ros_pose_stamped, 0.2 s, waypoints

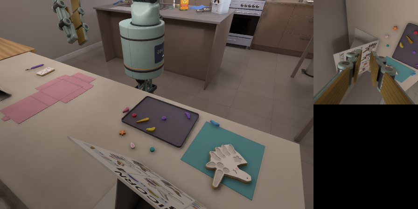R 229 -643 348, 56 -37 -74, 4 90 -43, 21. Camera 677 -951 486, -40 67 -62, 86 51 0
pose: {position: {x: 0.2288, y: -0.6426, z: 0.3476}, orientation: {x: -0.045, y: 0.931, z: -0.215, w: 0.292}}
gripper: {position: 0.0206}

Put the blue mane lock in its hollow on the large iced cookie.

pose: {position: {x: 0.2492, y: -0.6383, z: 0.3446}, orientation: {x: -0.120, y: 0.936, z: -0.213, w: 0.253}}
